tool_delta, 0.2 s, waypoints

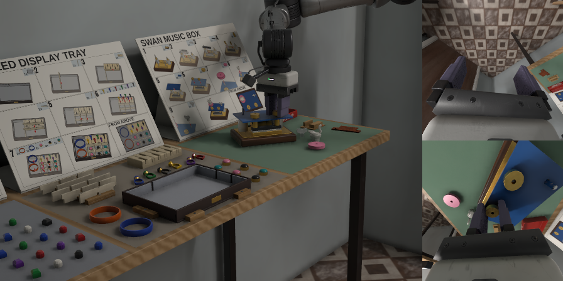R 158 395 1549, 0 100 0, -77 0 63, 24. L 698 247 1420, 0 100 0, -99 0 14, 94. Base. Camera 479, -1 29 96, 100 3 0

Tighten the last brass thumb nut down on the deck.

R501500500500500557476 L500500500
